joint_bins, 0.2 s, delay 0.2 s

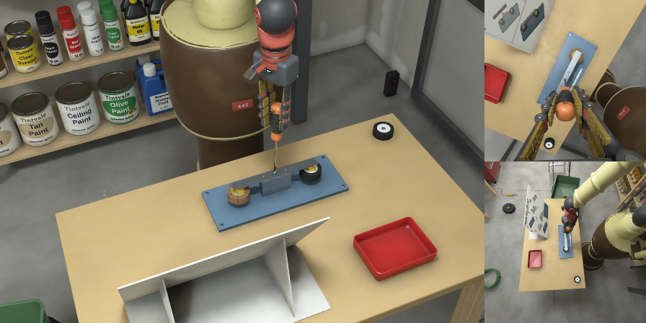R joints -1 -1 38 109 0 34 -123, 467 12 249, 1 0 -100, -83 -56 -1, 30. Torso joints 384. Base. Camera 1492 -328 1166, -70 17 -70, 28 96 -4

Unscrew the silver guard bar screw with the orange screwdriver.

128 129 128 127 128 128 214 40 128 128 128 128
